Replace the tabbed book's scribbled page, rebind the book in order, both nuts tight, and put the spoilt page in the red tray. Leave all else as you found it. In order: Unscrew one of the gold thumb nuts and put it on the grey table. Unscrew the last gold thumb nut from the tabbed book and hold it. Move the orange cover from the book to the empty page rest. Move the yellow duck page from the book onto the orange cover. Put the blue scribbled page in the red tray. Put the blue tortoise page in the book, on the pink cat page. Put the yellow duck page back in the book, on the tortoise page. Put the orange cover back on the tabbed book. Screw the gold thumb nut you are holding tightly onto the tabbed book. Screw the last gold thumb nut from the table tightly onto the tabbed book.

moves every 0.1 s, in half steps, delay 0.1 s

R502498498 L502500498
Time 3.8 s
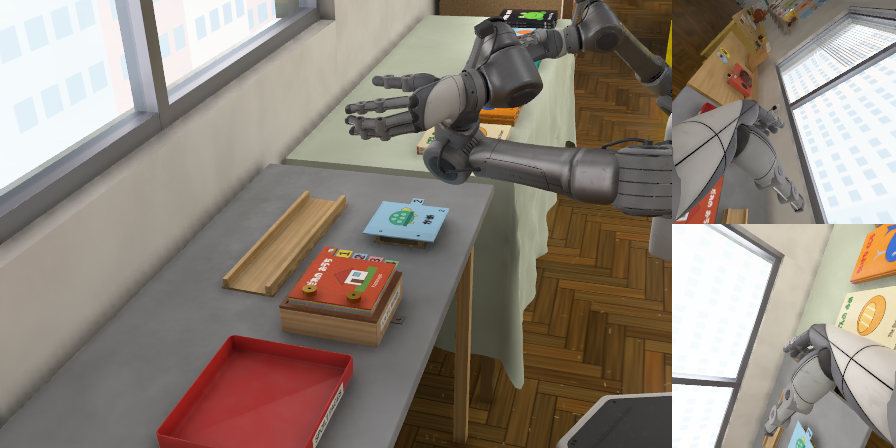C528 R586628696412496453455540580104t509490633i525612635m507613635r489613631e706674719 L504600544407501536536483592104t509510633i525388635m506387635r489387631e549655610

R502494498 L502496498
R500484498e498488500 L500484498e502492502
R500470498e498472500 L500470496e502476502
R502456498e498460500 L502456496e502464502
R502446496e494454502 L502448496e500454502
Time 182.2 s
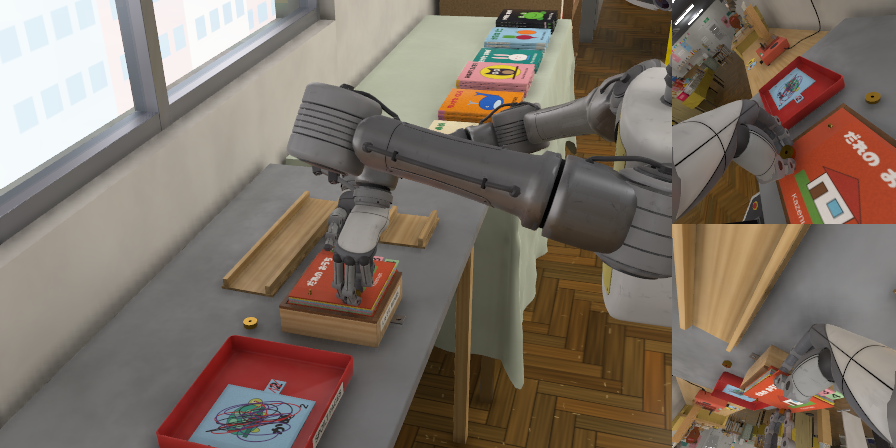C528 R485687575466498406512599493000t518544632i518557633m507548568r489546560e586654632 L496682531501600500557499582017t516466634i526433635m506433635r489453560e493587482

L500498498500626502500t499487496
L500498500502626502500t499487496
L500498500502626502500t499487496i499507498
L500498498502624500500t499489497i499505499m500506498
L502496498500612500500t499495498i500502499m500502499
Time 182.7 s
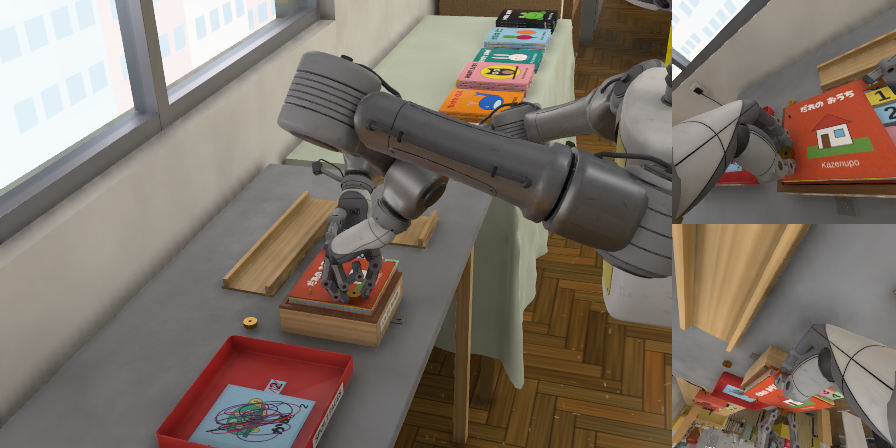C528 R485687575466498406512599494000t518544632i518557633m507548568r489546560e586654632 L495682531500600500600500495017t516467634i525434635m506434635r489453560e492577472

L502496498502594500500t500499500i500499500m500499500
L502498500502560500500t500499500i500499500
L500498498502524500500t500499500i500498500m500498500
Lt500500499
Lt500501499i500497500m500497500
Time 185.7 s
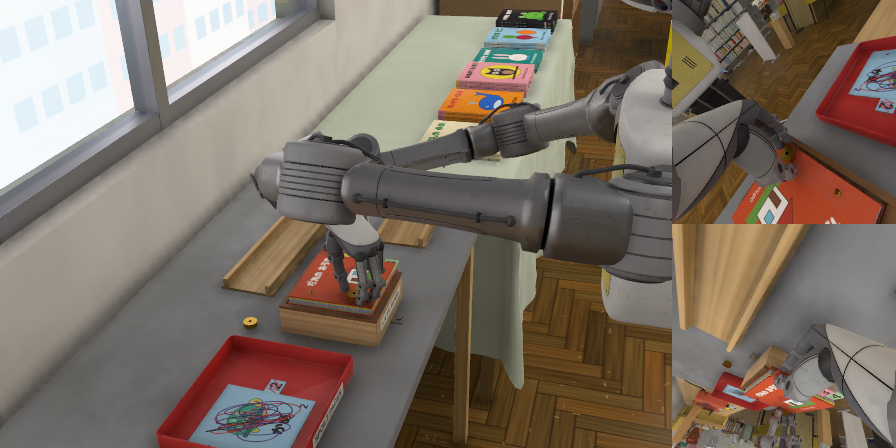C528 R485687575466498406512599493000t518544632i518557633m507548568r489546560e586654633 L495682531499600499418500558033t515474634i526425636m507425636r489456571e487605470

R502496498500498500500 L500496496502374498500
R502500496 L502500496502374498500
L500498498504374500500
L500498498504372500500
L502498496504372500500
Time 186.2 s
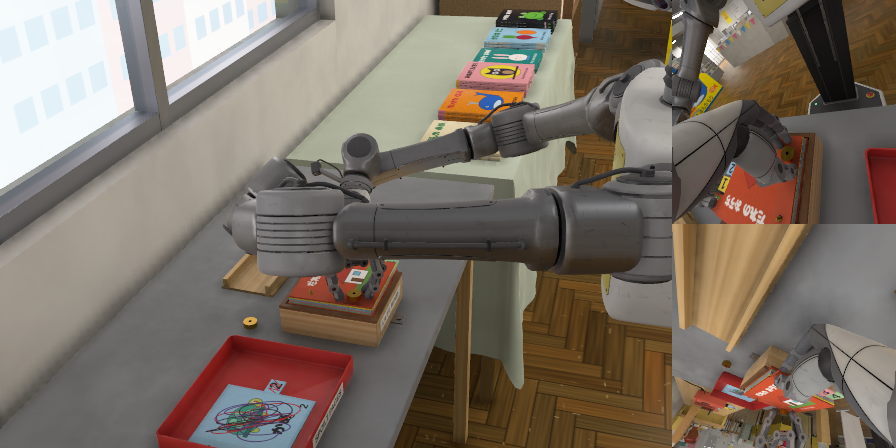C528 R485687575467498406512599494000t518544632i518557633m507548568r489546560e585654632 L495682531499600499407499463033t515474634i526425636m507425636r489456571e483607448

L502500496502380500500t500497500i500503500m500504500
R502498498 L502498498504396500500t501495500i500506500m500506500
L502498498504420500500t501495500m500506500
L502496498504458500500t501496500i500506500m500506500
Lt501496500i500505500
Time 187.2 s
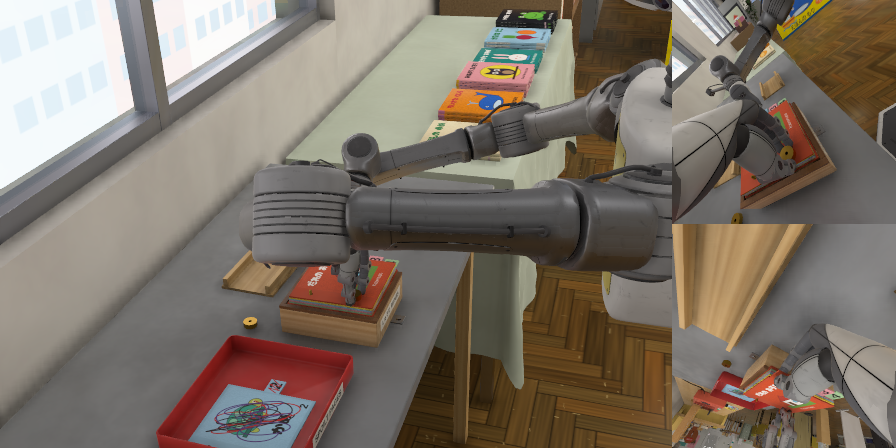C528 R485687575467498406512599494000t518544632i518557633m507548568r489546560e585654632 L495682531500600500467500406018t516467634i525433635m507433635r489456569e485593431

L500498498500604500500t501487496i499506498r500500497
L502500500500618500500t501486496i499507498m500508497r500500497
L502498500500626500500t501485496i499508498r500500497
L504498500500626500500t501485496r500499497
L502498500498626500500t500485496r500499497
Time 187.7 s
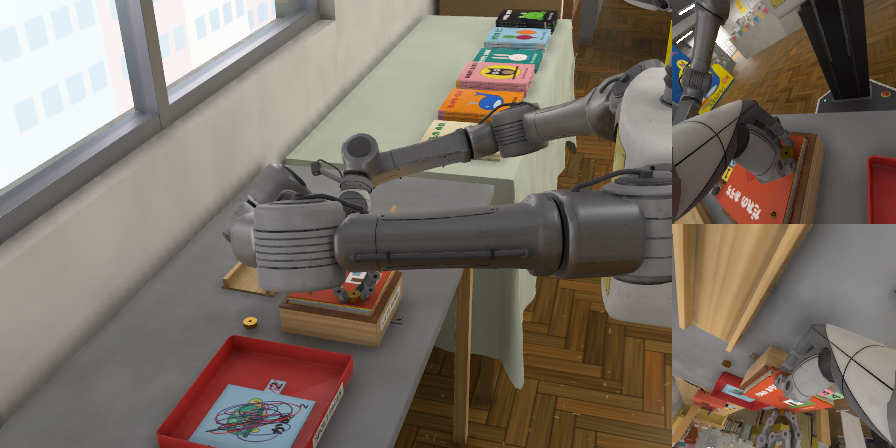C528 R485687575467498406512599494000t518544632i518557633m507548568r489546560e585654632 L495682531500600501404500473016t516466634i526434635m506434635r489456565e483609444

L502498500498626502500t500485495r500499497
L502498500498628502500t500485495
L502498498498626504500t500485496r500499498e529468606
L502498498498628504500t500485496
L502498498498628504500t500485495r500498499
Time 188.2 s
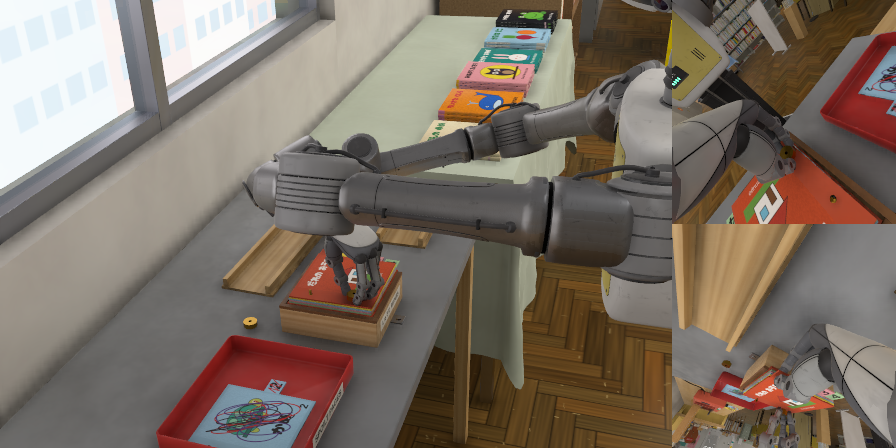C528 R485687575467498406512599494000t518544632i518557633m507548568r489546560e585654633 L495682531501600501442500582016t516466634i526434635m506434635r489454561e488604475

L502498498498626502500t500485495
L500498498500626504500t500486496i499507498m500507497
L500498498500626504500t500487496
L500498498500628504500t500486496
L500498498500628502500t499486496e506440490
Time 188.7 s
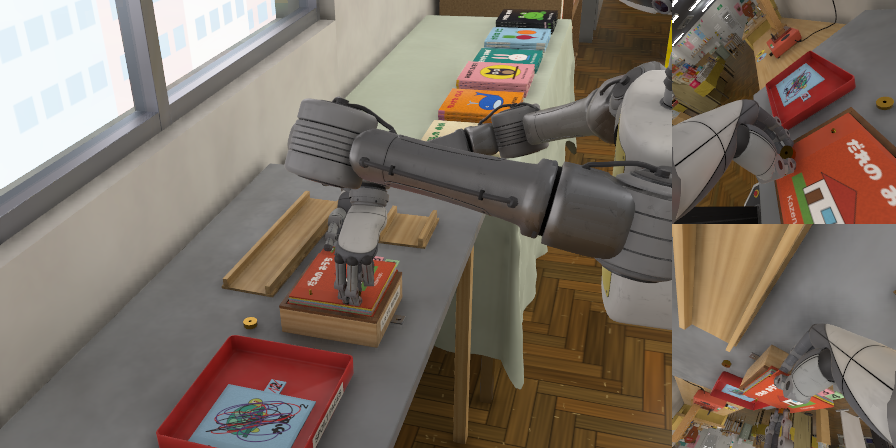C528 R485687575467498406512599494000t518544632i518557633m507548568r489546560e585654633 L495682531501600500548499588016t516466634i526434635m506434635r489453560e492592481

L498498498500626502500t499486496
L500498498500624502500t499486496
L500496498500626500500t499486496
L500496498500626500500t499486496
L500498498502620500500t499491498i499504499m500504499e490464414
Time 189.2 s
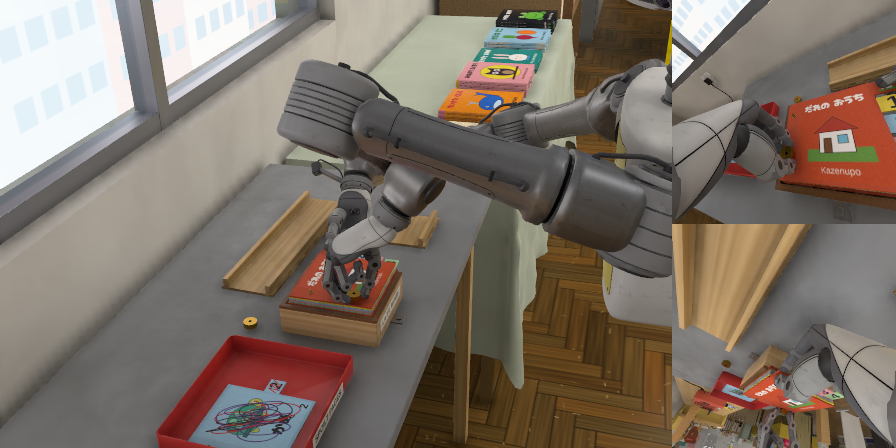C528 R485687575467498406512599494000t518544632i518557633m507548568r489546560e585654632 L495682531500600499600500506016t516467634i526435635m506434635r489453560e492580473

L502498498502604500500t500498500i500501500m500501500
L502496498502578500500t500500499i500499500m500499500
L502498498502540500500t500500499i500499500
L500498498t500500499i500499500m500499500
Lt500501500i500499500m500499500
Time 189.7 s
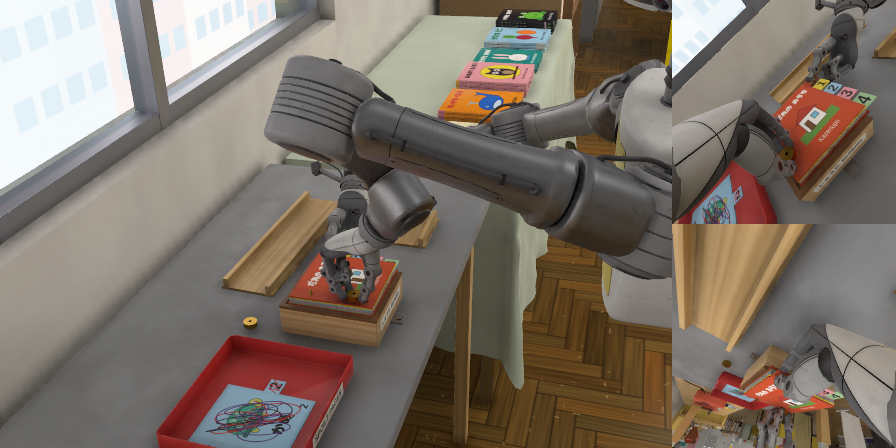C528 R485687575467498406512599494000t518544632i518557633m507548568r489546560e585654632 L495682531500600500581500441020t515469634i526433635m506433635r489453560e490574456

Lt499503500i500496500m500495500
L502498496500496500500t499506500i500492500m500491499r500502504
L502498496500470500500m500493500r500501505
L502498498500438500500t500502500r500501506
L500498500500406500500r500501506e506524576
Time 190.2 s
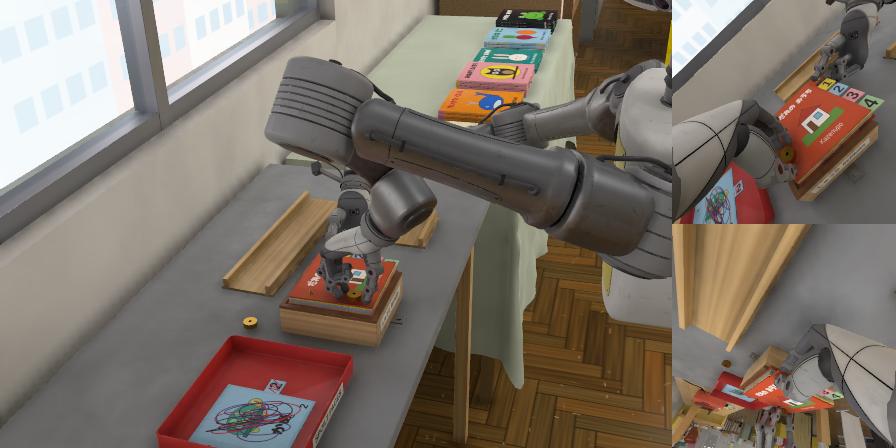C528 R485687575467498406512599494000t518544632i518557633m507548568r489546560e585654632 L495682531500600500588500453033t514475634i526426636m506425635r489454564e490574457

L500496500498384500500r500501505
L502496500498374500500r500502504
L504498498498372500500
L502498496498372500500
L502498498498374500500r500500501e506554548
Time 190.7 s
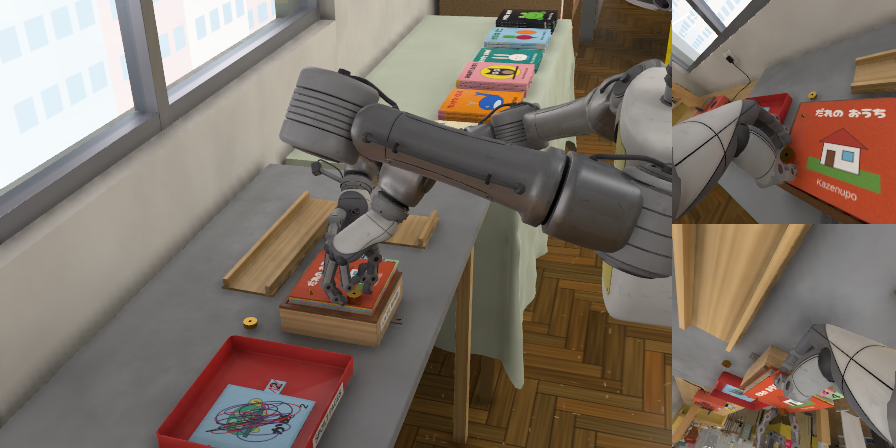C528 R485687575467498406512599494000t518544632i518557633m507548568r489546560e585654632 L495681531501600500580499561033t515474634i526425636m506425635r489457571e492586478

L502500498498374500500
L502500498498374500500
L500498496500372500500e496540506
L500498496500374500500
L502498498500374500500
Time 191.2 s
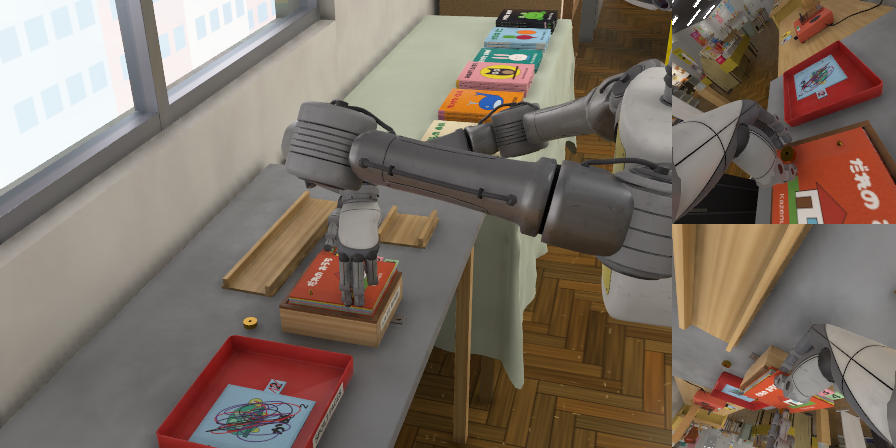C528 R485687575467498406512599494000t518544632i518557633m507548568r489546560e585654632 L495681531500600500491500600033t515474634i526425636m506425635r489456572e492595482

L502500496500374500500
L500500496500374500500e474538432
L500500496502374500500
L502498496502374500500
L500498496502374500500
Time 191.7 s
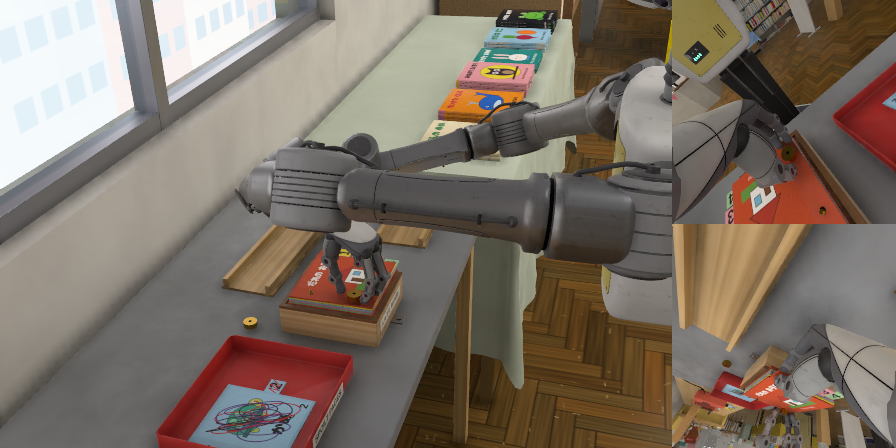C528 R485687575467498406512599494000t518544632i518557633m507548568r489546560e585654632 L495681531499600499403499525033t515474634i526425636m506425635r489456572e485605463

L500498496502374498500
L500498496504374500500
L502500496504372500500
L502500496504376500500i500502500m500502500
L502500496504388500500t501496500i500506500m500505500
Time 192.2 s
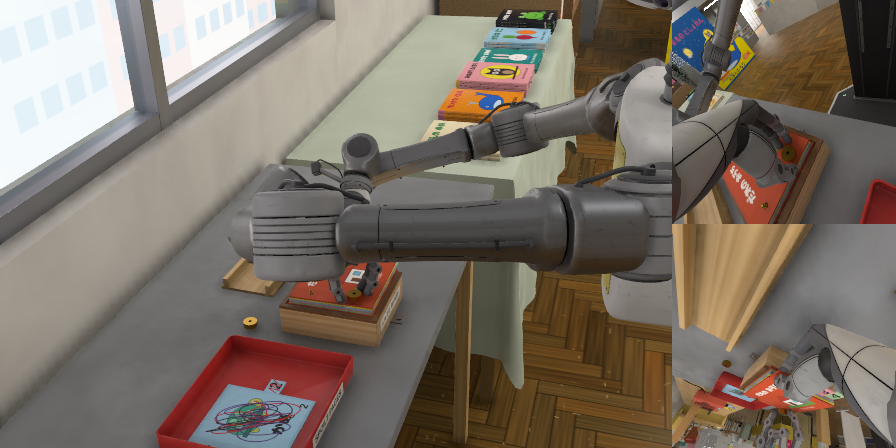C528 R485687575467498406512599494000t518544632i518557633m507548568r489546560e585654632 L495682531500600498427499432033t515474634i526425636m506425635r489456572e483603440

L502498498504408500500t501493501
L504496498504444500500t501496501i499506500m500505500
L504496498502478500500t501496500i499505500m500505500
Lt500498500i500501500m500501500
Lt501493498i500502499m500502499r500500499
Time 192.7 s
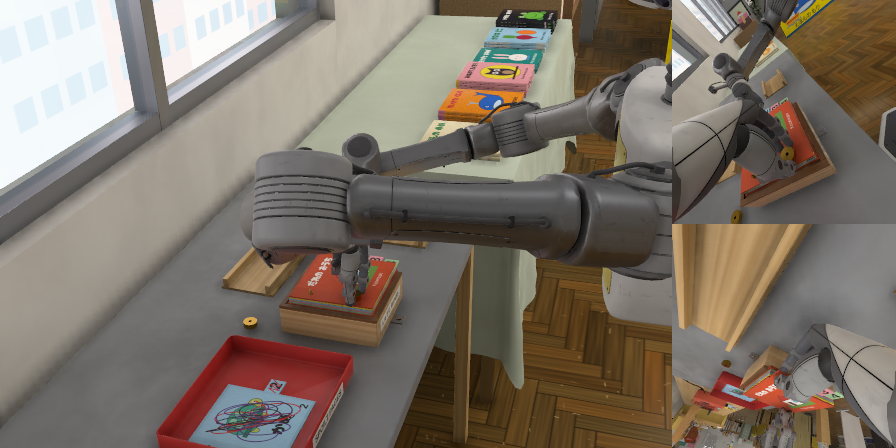C528 R485687575467498406512599494000t518544632i518557633m507548568r489546560e585654632 L495682531501600500474500404020t515469635i525433636m506432636r489456572e485590432

L502498498500504502500t501487496i499505498m500504498r500500497
L502500498500530502500t501483494i499508497m500506497
L502500500500564500500t501485495r500500497
L500500498500596500500t501485496i499510497m500505498r500500497
L502498500500614500500t501485496i498511497r500500497
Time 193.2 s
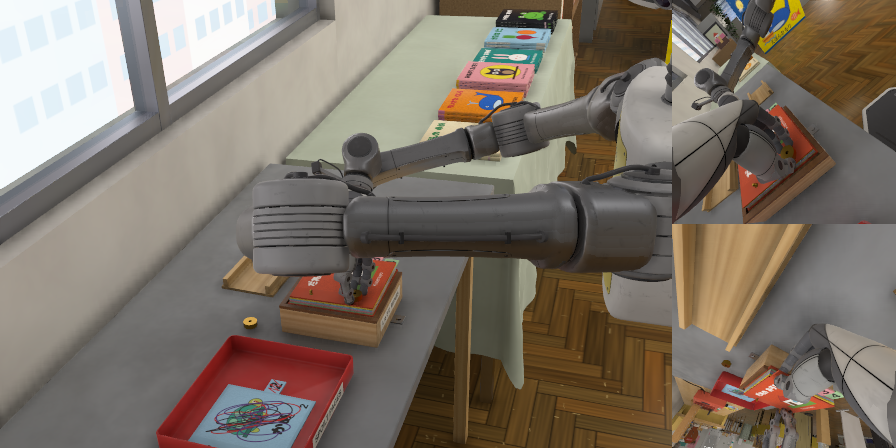C528 R485687575467498406512599494000t518544632i518557633m507548568r489546560e585654632 L495682531500600500439499421016t516465633i526432635m506434634r489456567e483601434

L502498500500624500500t501485496r500500497
L504498500500628498500t501485495r500499497
L504498500500628500500t501485495r500499497
L502498500498626500500t501485495r500499497
L502498498498626502500t501485495r500499497
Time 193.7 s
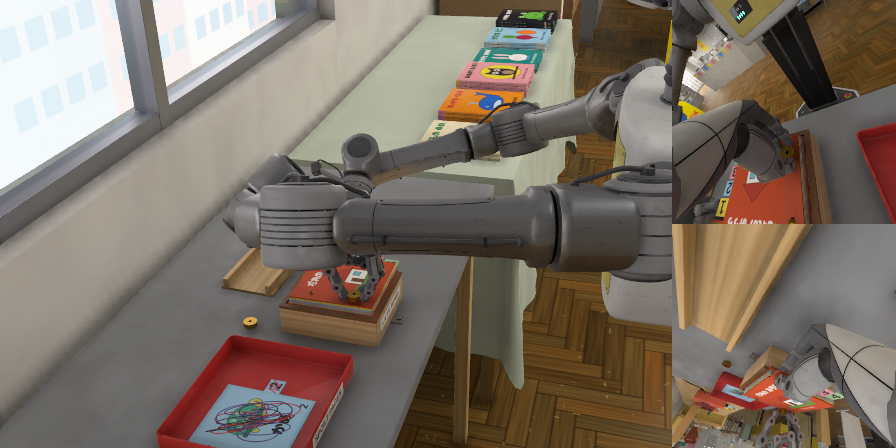C528 R485687575467498406512599494000t518544632i518557633m507548568r489546560e585654632 L495682531500600501400500508016t516465634i526432635m506435634r489455563e483608454

L502498498498628502500t501485495
L502498498498628502500t501485496r500499499e531464596
L502498498498628502500t500485496r500499499
L502498498498628502500t500485496
L500498498500628502500t500485495
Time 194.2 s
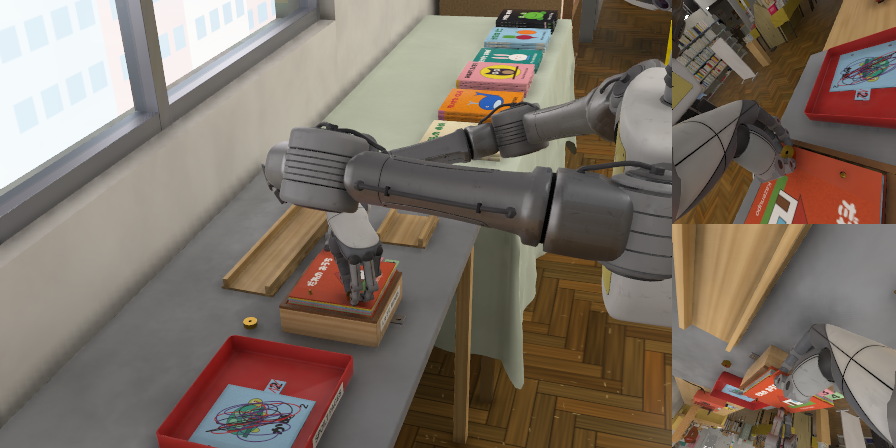C528 R485687575467498406512599494000t518544632i518557633m507548568r489546560e585654632 L495682531501600501463500593016t516465634i526432635m506434634r489454560e489601477

L500498498500628502500t500485495
L500498498500626502500t500485495
L500498498500626502500t500485495
L498498498500626502500t500485495
L498498500500626502500t500485495e500444464
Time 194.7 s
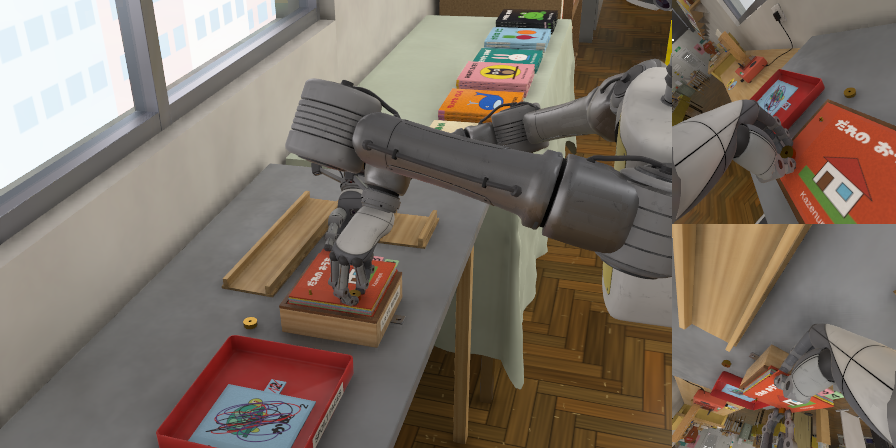C528 R485687575467498406512599494000t518544632i518557633m507548568r489546560e585654632 L495682531501600500576499565016t516466634i526433635m506435634r489454560e493586480

L500496500502626502500t500485495
L500496500502626500500t500484495i499509497
L500498500502622500500t500487497i499507498m500503499e488462418
L500496500502610500500t500495499i499503500m500501500
L502496500502592500500t500499500i500499500m500499500
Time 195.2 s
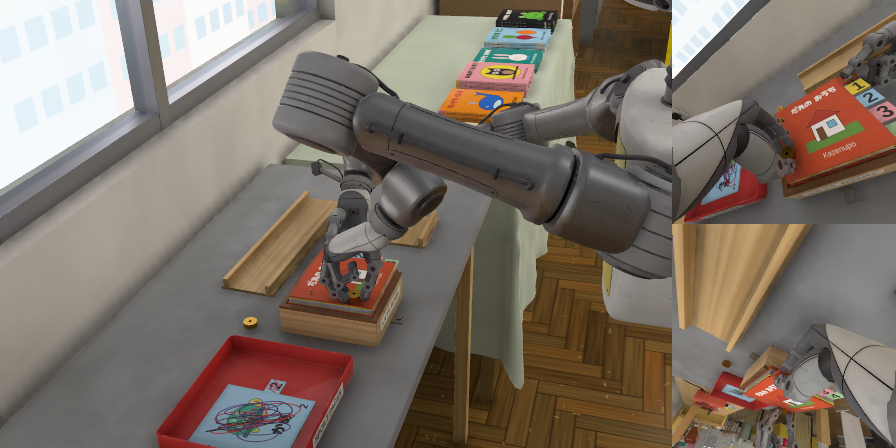C528 R485687575467498406512599494000t518544632i518557633m507548568r489546560e585654632 L495682531500600500596500472016t516467634i526434635m506435634r489454560e491576467

L500498498502556500500t500500499
Li500499500m500498500
Lt500500499i500498500
Lt500501500i500497500m500497500
Lt499505500i500493500m500493500r500501503
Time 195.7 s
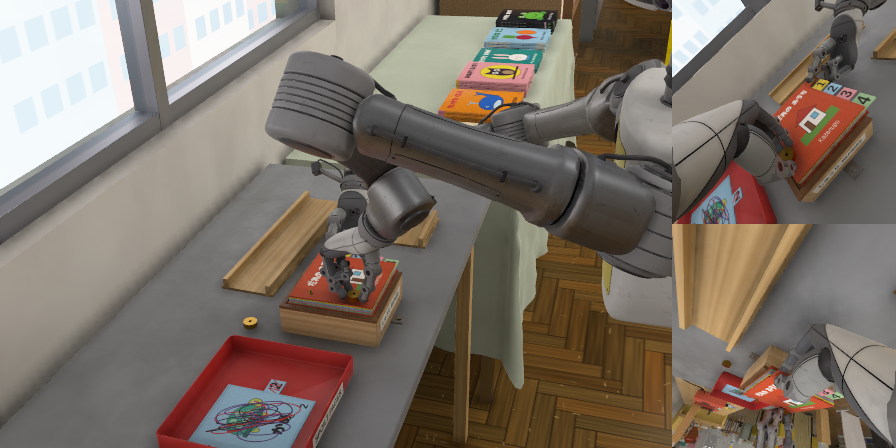C528 R485687575467498406512599494000t518544632i518557633m507548568r489546560e585654632 L495682531500600500581500442021t515469634i526432636m506433634r489454560e490573456

L502498498500482500500t499506500m500493501r500502506
L502498498500450500500t499504500r500502508
L502498498500416500500t500501500r500502507e506520568
L500498498500392500500r500501505
L502496500498380500500t500499500m501499500
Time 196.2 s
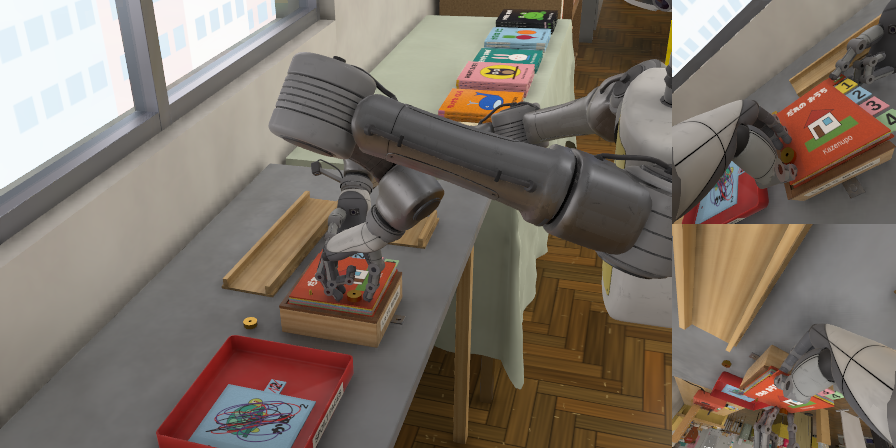C528 R485687575467498406512599494000t518544632i518557633m507548568r489546560e585654632 L495682531501600501598500479033t514474634i526425636m506426635r489457569e491575463

L502496498498374500500r500500502
L502496498498372500500e510548566
L502500496498372500500
L502498498498374500500
L502500498500374500500
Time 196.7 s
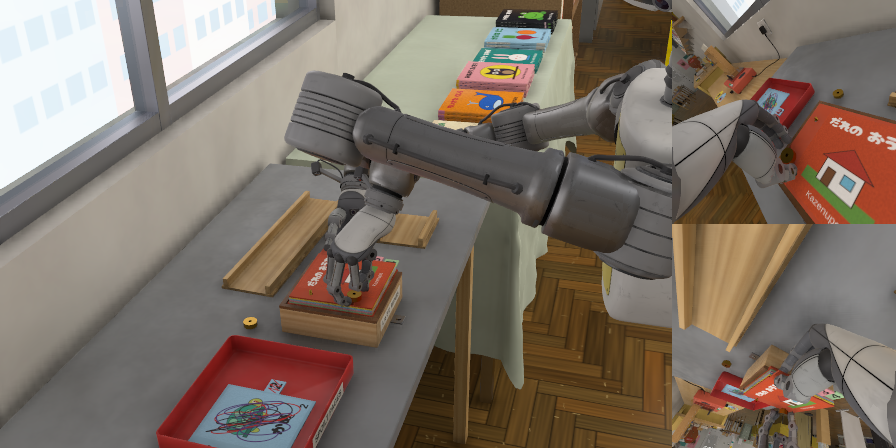C528 R485687575467498406512599494000t518544632i518557633m507548568r489546560e585654632 L495681531500600500562500578033t515474634i526425636m507425635r489457571e493586480

L502500498500374500500
L502500496500374500500
L502498498500374500500
L500498498500374500500
L500500496500374498500e478540444
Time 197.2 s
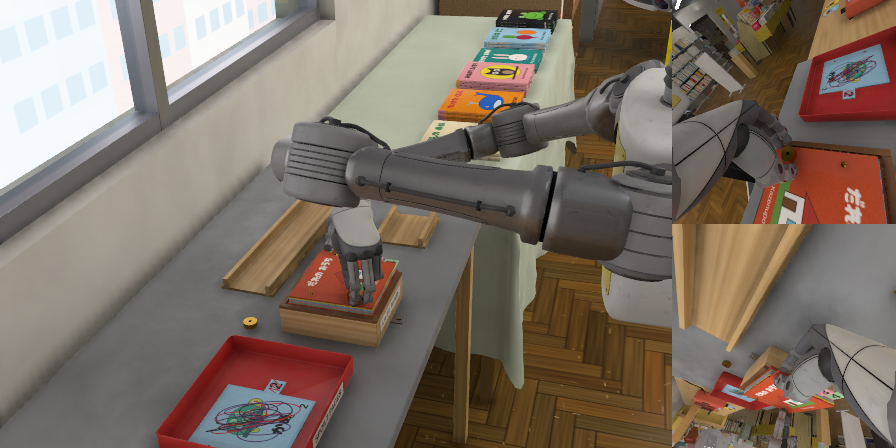C528 R485687575467498406512599494000t518544632i518557633m507548568r489546560e585654632 L495681531500600499447500585033t515474634i526425636m507425635r489457571e489603477

L500500496502374500500
L500498496502374500500
L500498496502374500500
L500498496502374500500
L502498498504374500500
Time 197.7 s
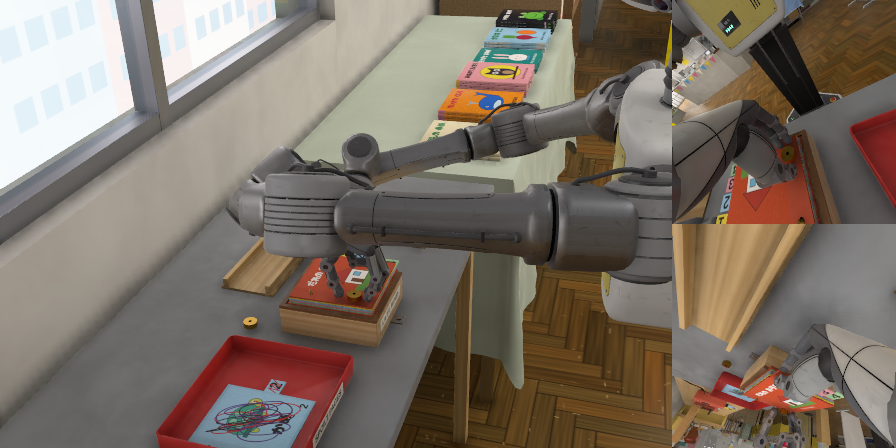C528 R485687575467498406512599494000t518544632i518557633m507548568r489546560e585654633 L495682531499600498400499490033t515474634i526425636m507425635r489457571e483607453

L502498496504372500500
L502500496504372500500
L500500498504382500500t500497500i500504500m500503500
L502498498504400500500t501494500i500508500m500507500
L502498498504430500500t501491500i500506500m500510500
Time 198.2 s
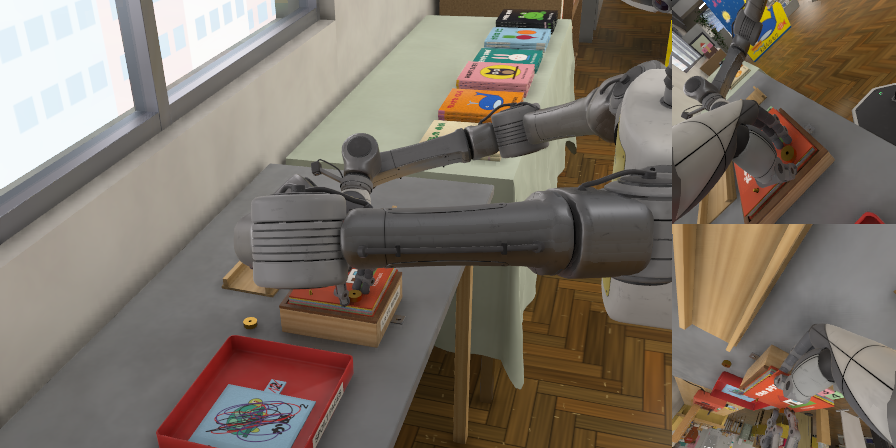C528 R485687575467498406512599494000t518544632i518557633m507548568r489546560e586654633 L495682531500600499452499412030t515472634i526427636m507426635r489457571e484601433

L504496498504466500500t501496500i500506500m500505500
Lt500502500i500505500m500505500
L502498498t501491497i499506498m499504498r500500499
Lt502476492i498511496m499510495r500500497
Lt503472490i498513495m499511494
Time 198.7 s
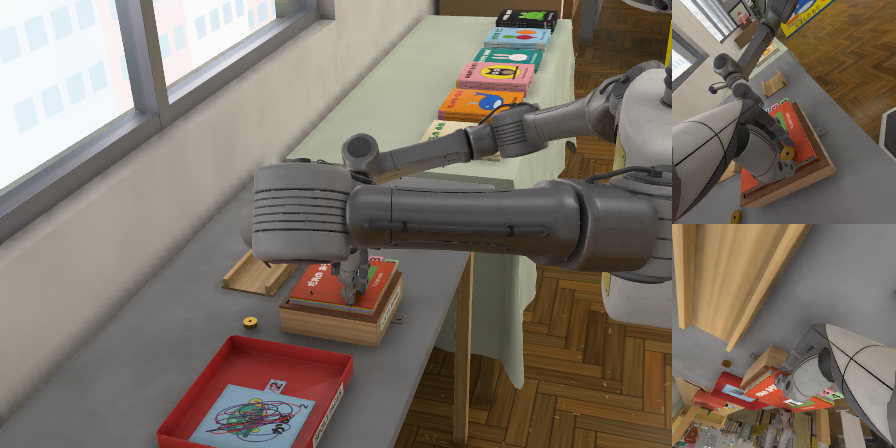C528 R485687575467498406512599494000t518544632i518557633m507548568r489546560e585654632 L495682531501600500473500404017t516468634i526434636m507435635r489457571e485593431

Lt502473490i498515495m499511495r500500497
Lt502474490m499511495r500500497
L502498500500502500500t502474490r500500497
L502498500500522500500t502474490i497515494r500500497
L502498500500548502500t502474490r500499497
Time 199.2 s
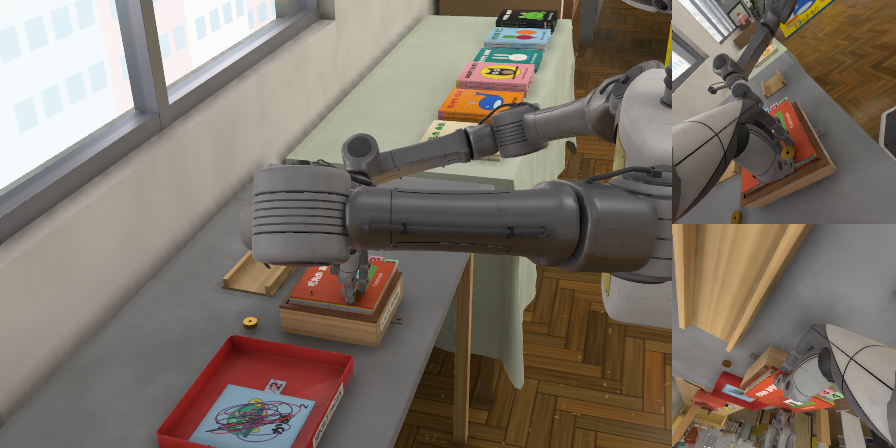C528 R485687575467498406512599494000t518544632i518557633m507548568r489546560e585654632 L495682531501600500471500404015t516466634i526434636m506436634r489457566e485593431

L502498498500578502500t502471488i497517493m500511495r500499497
L502498498500602500500t503467486i496519493m500513494r500499497
L504498498500614498500t503464484i496521492m500515493
L504498500500616500500t503465484r500499498e497524604
L502498500498616502500t503466485m500514493
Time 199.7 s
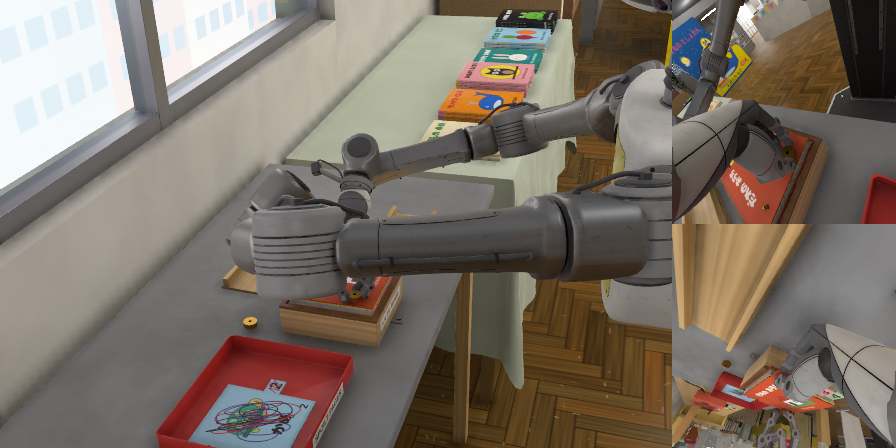C528 R485687575467498406512599494000t518544632i518557633m507548568r489546560e585654632 L495682531501600501407501462014t516465633i526434636m506437634r489455561e483609444

L502498498498618502500t502469486i497520492m500513494r500498499
L502498498498618502500t502471488i497518493m500511495
L502498498498614502500t501472489m500510495
L502498498498594502500t501474490i496517494m500509496
L500498496498574502500t500476491i496516494
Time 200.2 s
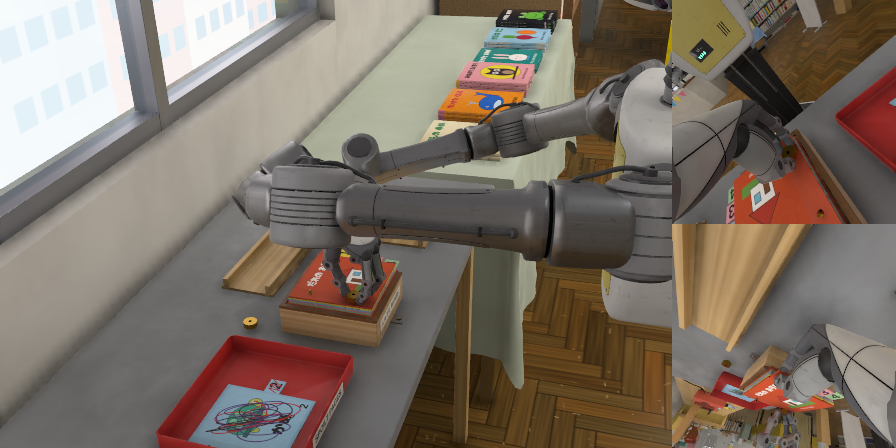C528 R485687575467498406512599494000t518544632i518557633m507548568r489546560e585654632 L495682531501600501413500550014t516465633i527434636m506437634r489453560e485608465

L500498496498566502500t500477491m500508496
L500498496498566502500t500477492
L500498498500568502500t499480493i498515495m500507497
L500498498500568502500t500476491i498517494m500509496
L498498498500570502500t500475491
